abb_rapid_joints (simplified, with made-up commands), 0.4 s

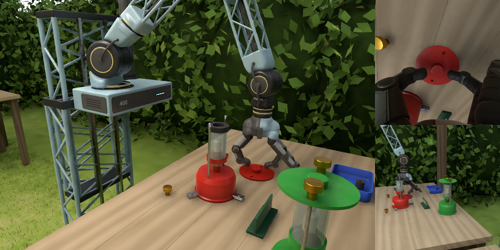R joints -21 41 -13 117 20 24 -23, 624 106 25, 0 0 -100, 96 28 0, 44, tips 0 -35 158, 30 122 159, 0 32 160, -30 125 156. Torso joints 569. Camera 876 -686 426, -53 79 -31, 83 56 0
MoveAbsJ [-21.0,41.2,-12.7,116.8,20.5,24.3,-23.4], v10, fine, tool0;
g_MoveTo 43.8;
Set_thumb [0.0,-35.0,157.9];
Set_index [30.3,122.4,159.1];
Set_middle [0.0,32.1,159.6];
Set_ring [-30.3,125.3,156.4];
Set_torso [568.8];

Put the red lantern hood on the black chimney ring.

MoveAbsJ [-20.3,43.0,-11.8,116.4,20.8,22.8,-23.8], v50, fine, tool0;
g_MoveTo 31.0;
Set_thumb [0.0,-27.7,157.9];
Set_index [30.3,124.9,156.5];
Set_middle [0.0,25.8,160.1];
Set_ring [-30.3,125.3,156.8];
